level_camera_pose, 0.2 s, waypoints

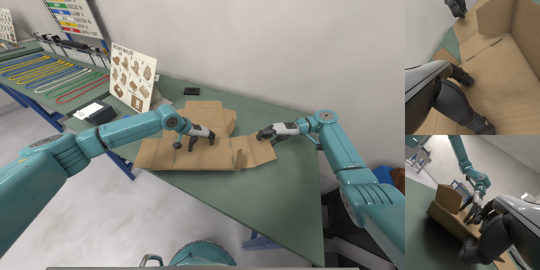R 245 442 347, -56 83 0, -83 -56 0, 17, tips 17 26 106, 17 73 108, 6 43 74. L -7 486 364, 1 100 2, -93 1 -37, 90, tips 15 5 125, 21 -97 126, 4 -102 125. Base. Head 0 49. Camera 1302, 0 75 66, 100 0 0
R561610337444583500417444500017t500500500i500500500m500500500 L498621341501600502407501463090t500500500i500500500m500500500 B500500500 E500500

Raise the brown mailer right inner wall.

R561609337447585500415447500016t500501501m500500501 L497625340500600500407500463073t501484502i500508502m500505501
